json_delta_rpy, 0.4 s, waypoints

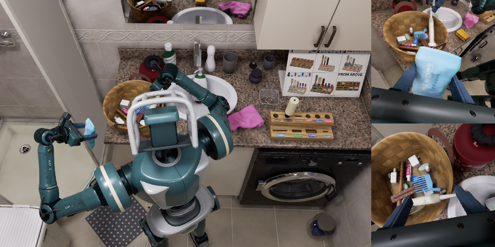R 510 -169 1074, 44 23 -87, 46 -89 -1, 86. L 397 200 1131, 14 -77 -63, -98 -18 0, 61. Base. Camera -460 182 2327, 48 -25 -84, -49 -87 -2

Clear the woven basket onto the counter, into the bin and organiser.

{"right": {"position": {"x": 30.6, "y": 63.2, "z": -25.4}, "rotation": {"roll": -4.1, "pitch": 11.5, "yaw": 5.3}}, "left": {"position": {"x": -0.2, "y": 0.1, "z": 0.3}, "rotation": {"roll": -0.1, "pitch": 0.0, "yaw": 0.0}, "grip": 0.54}}
